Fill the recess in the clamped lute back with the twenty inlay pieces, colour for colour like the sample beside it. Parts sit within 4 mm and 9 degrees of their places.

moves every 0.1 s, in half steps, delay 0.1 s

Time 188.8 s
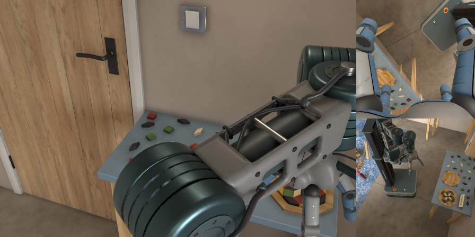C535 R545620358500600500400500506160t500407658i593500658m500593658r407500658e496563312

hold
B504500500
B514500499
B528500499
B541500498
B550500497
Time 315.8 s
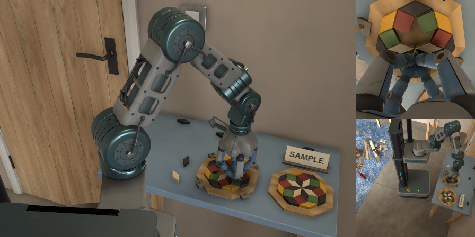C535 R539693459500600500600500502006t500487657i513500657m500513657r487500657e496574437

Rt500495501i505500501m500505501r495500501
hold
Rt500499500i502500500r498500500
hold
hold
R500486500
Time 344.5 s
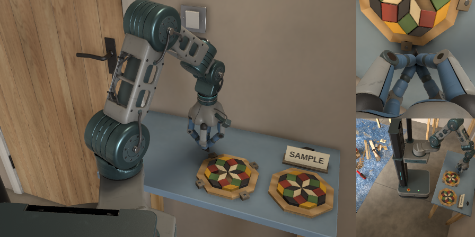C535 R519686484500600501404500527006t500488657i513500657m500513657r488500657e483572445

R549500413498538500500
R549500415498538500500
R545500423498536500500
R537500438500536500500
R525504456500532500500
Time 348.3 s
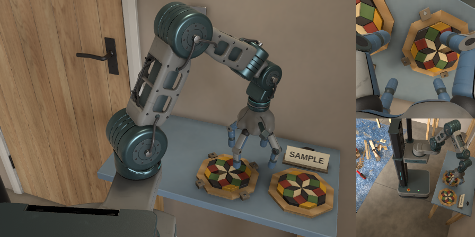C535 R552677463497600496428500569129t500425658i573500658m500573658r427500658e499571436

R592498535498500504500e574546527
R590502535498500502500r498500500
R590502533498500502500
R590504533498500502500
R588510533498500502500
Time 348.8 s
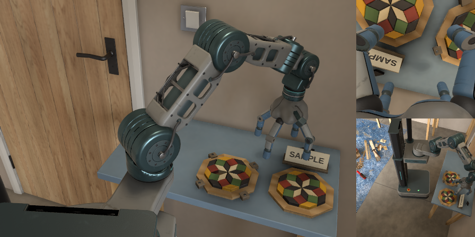C535 R576676472493599493428500569143t500419657i581500657m500581657r418500657e520583443

R578522529498500502500
R564532525498500502500
R540532515498500502500
R518526508498500502500
R504514504
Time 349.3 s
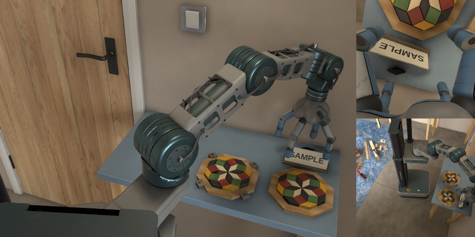C535 R592683478489599489428500569143t500419657i581500657m500581657r418500657e539601447

hold
R502500500
hold
hold
R500526502
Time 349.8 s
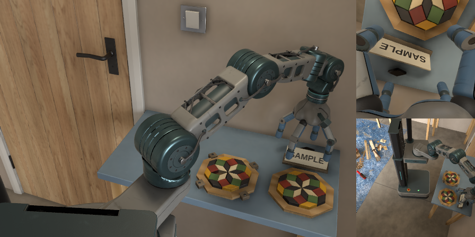C535 R593684478490599489428500569143t500419657i581500657m500581657r418500657e540603448

R500552502
R500550502
R500528500
R498510496
R496504496500498500500
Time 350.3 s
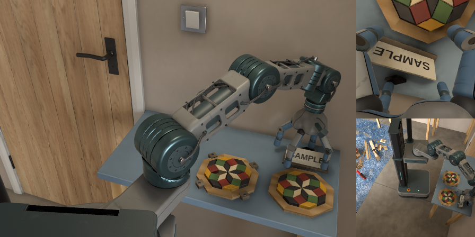C535 R593693478490599489428500569143t500419657i581500657m500581657r418500657e541607449

R486502498
R474502500
R456502505r502500501
R442502507r503500501
R436500509
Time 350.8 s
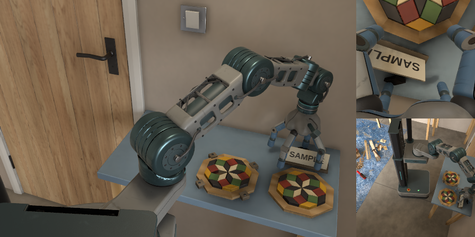C535 R586693479490599490427500569143t500419657i581500657m500581657r416500657e537602449

R436500509r504500501e454476513
R438502507
R438502507
R438500507r503500501
R440500507
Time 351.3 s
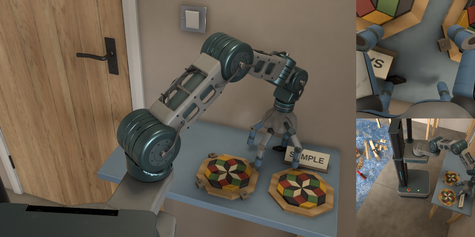C535 R569693481490599490427500569143t500419657i581500657m500581657r418500657e525594451

R450502505
R464502504
R482500500
R494502500
R500502500
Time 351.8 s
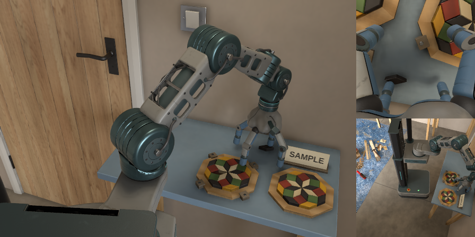C535 R560693482490599490427500569143t500419657i581500657m500581657r419500658e517589452

Rr501500500
R500498500
R500482500
R502466500498502500500
R502468502498514498500r499500500
R504482504500526496500t500507500i494500500m500494500r506500500
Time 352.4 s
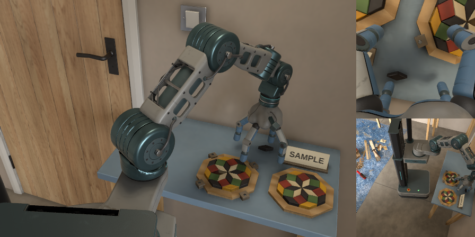C535 R560688482490599489429501570143t500419657i581500657m500581657r420500658e517588451

R506492506500534496500t500513500i488500500m500488500r512500500
R508494508498536494500t500513500i488500500m500488500
R506496510498536494500t500513500i488500500m500488500r511500500
R506496510500536494500t500513500i488500500m500488500r511500500
R508498510500538494500t500512500i488500500m500488500r511500500
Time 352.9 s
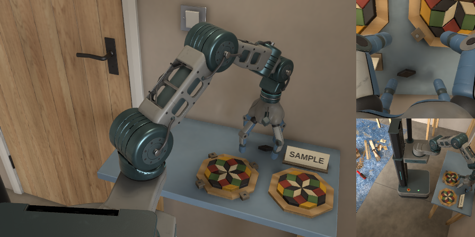C535 R561686484492599491454504589112t500436657i567500657m500567657r433500658e516588451

R508498510500538496500t500512500i488500500m500488500r511500500
R508500510500536496500t500512500i488500500m500488500r512500500
R508500510500536494500t500512500i488500500m500488500r512500500
R508500510500538494500t500512500i488500500m500488500r512500500
R508500510500538496500t500512500i488500500m500488500r512500500
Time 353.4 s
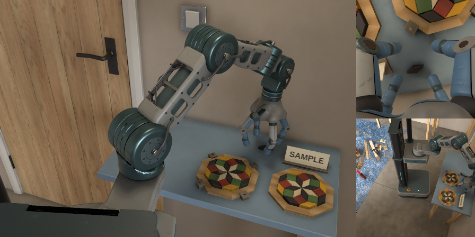C535 R563686487494600493488506599074t500456657i548500658m500549658r451500658e516589452

R508500508500536496500t500512500i488500500m500488500r513500500
R508500508502536496500t500512500i488500500m500488500r513500500
R506500510502538496500t500512500i488500500m500488500r513500500
R508500510500538496500t500511500i488500500m500488500r513500500
R508500510500536496500t500505500i488500500m500488500r513500500
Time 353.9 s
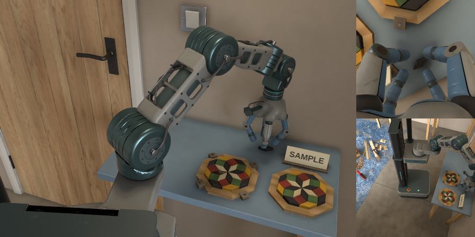C535 R566686489496600495524505597036t500475658i530500658m500531658r470500658e516590453

R508500510502536496500t500503500i495500500m500494500r506500500
R508500510502538496500i494500500m500494500r505500500
R508500510502538496500t500503499i497500498m500497498r504500498
R506500510502538498500t500501500i497500500m500497500r502500500e498514504
R506498510502536498500m500499500r501500500
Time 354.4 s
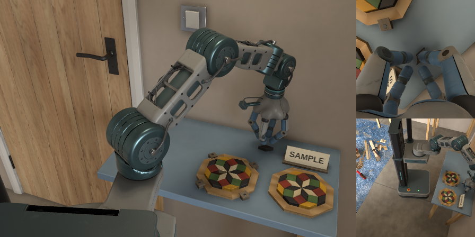C535 R568686492498600498556503583020t500481657i520500657m500520657r480500657e516592453

R508500510502536496500
R508502508502536496500
R506504508502532498500
R506506508502526498500
hold
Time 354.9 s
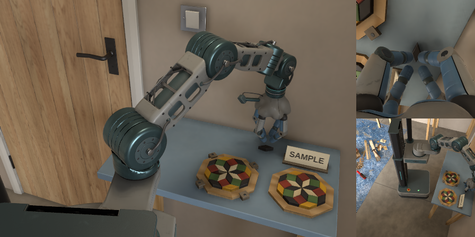C535 R570686495500600499579501561020t500481658i519500658m500520657r481500658e516594454

R502502502502504500500
hold
R500500498500500500500
hold
hold
hold
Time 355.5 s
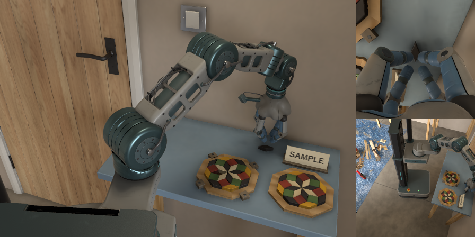C535 R570687495500600500582500557020t500481658i519500658m500520657r481500658e517595454

hold
R498522500
R496544500500498500500
R498546500
R500532500t500505500i495500500m500495500r505500500
R500516500
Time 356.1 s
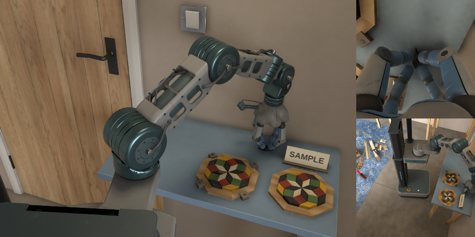C535 R570695495500600500581500558020t500481658i519500658m500520657r481500658e518598455

Rt500505500i494500500m500495500r506500500
Rt500501500i499500500m500495500r503500500
Rt500503498i495500497m500496498r505500497
Rt500506497i491500495m500493496r509500495
hold
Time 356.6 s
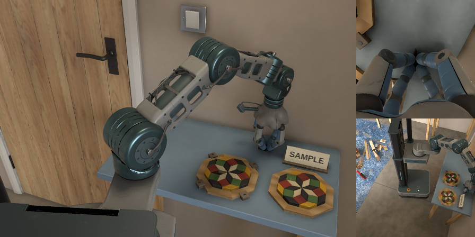C535 R570696495500600500581500558008t500486657i514500657m500513657r487500657e518599456

R500500500t500505498i492500496m500494496r508500496
R500488500i491500496m500492496r509500496
R498472498t500506497i490500495m500491495r510500495
R482458486500498500500t500507496i489500494m500490495r511500494
R466454474500494500500t500508496i488500493m500489494r512500493
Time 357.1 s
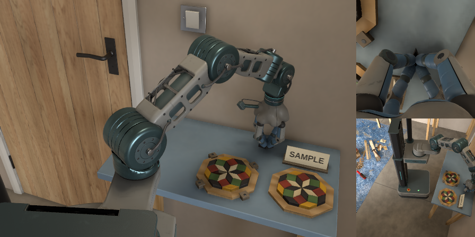C535 R569692494500600500581500558006t500487657i513500657m500513656r487500657e517597455

R447466461500492500500i486500493m500487494r514500493
R437482453498492500500t500509495i485500492m500486493r515500492
R433494449498494500500t500510495i484500491m500485492r516500491
R431498449498494502500t500511494i483500490m500484490r517500490
R431500449498492502500i482500489m500483489r518500489
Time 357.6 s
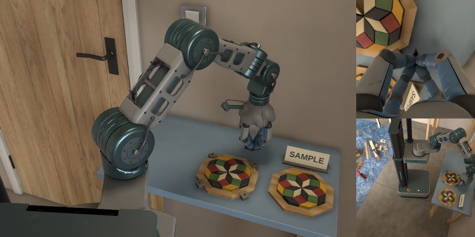C535 R554686483501600500577499563006t500487657i513500657m500513657r487500657e504584448

R433500449500492500500t500512493i481500488m500482489r519500488
R433500449500492500500
R431498449498494502500
R435500451498494502500
R441500457498492500500
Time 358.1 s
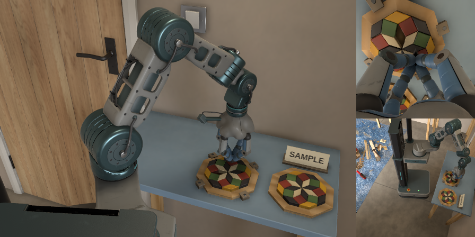C535 R536686469500600501573500569006t500487657i513500657m500513656r487500657e490575440

R458504469498492500500
R474506480498494502500
R490506490500496502500
hold
R500500500
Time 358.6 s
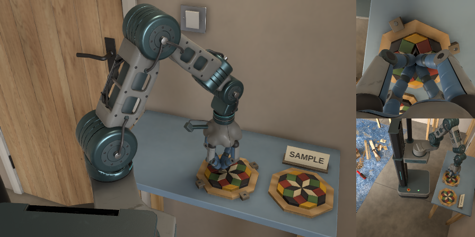C535 R528687463500600500569500573006t500487657i513500657m500513656r487500657e483572436

hold
R500502500
R500510500498500500500
R498518500
R500520500
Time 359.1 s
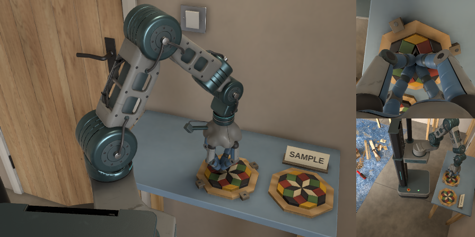C535 R527688463500600500569500573006t500487657i513500657m500513656r487500657e484572436

R500518500
R500516500
R500514500
R500508500
hold
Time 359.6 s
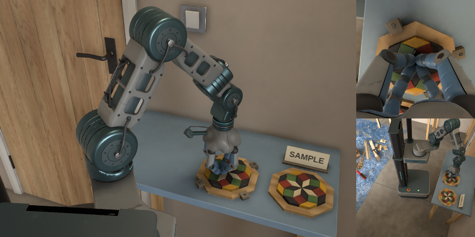C535 R527693463500600499569501573006t500487657i513500657m500513656r487500657e486574438

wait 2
Rt500509495i486500492m500487492r514500492
Rt500501499i496500498m500497498r504500498
Rt500496501i504500501m500504501r496500501
Rt500495501i505500501m500505501r495500501
Rt500495501i506500501m500505501r494500501
R500498500t500498500i503500500r497500500
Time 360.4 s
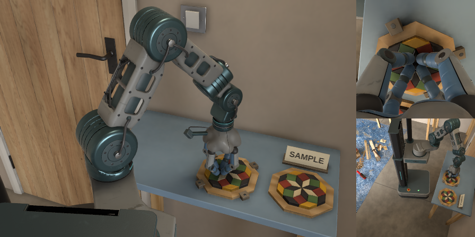C535 R527693463500600499569500573014t500483657i516500657m500516657r484500658e486574438

R500486500i501500500m500501500
R500470500t500494500i506500500m500506500r494500500
R500448500t500482500i518500500m500518500r482500500
R502434500t500475500i526500500m500526500r474500500
R502426500i520500500
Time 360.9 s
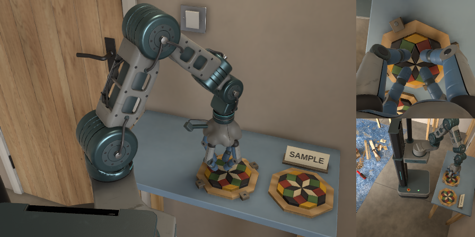C535 R527685463500600500569500573039t500470657i528500658m500528658r472500658e483571436

R504424500
R510424500
R516432500r499500500
R522458500
R524486502
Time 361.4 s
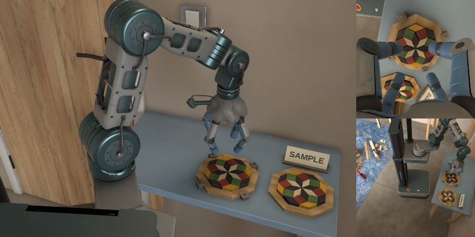C535 R530665463500600500569500572070t500456657i544500658m500545657r455500658e475567431

R518500502
hold
hold
hold
hold
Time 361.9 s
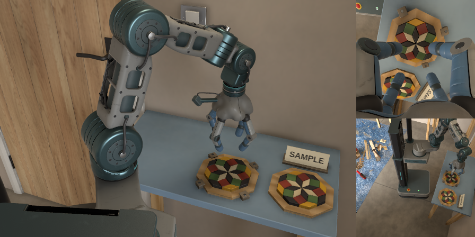C535 R533665463500600499569500573070t500456657i544500658m500545657r456500658e478567431

hold
hold
hold
hold
hold
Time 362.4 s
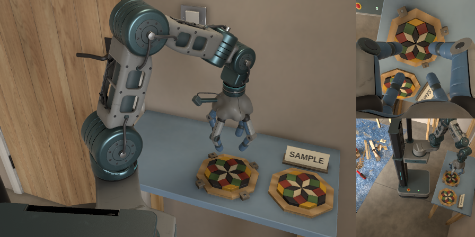C535 R533665463500600499569500573070t500456657i544500658m500545657r456500658e477567431

done
